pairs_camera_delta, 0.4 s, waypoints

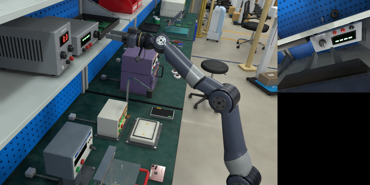R -120 -252 1118, -96 -22 16, -24 48 -85, 47. Camera 1778, 8 -86 -51

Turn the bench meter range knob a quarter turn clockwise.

position x=-47 y=+1 z=+15 rotation rx=+0.5 ry=-0.3 rz=+0.6
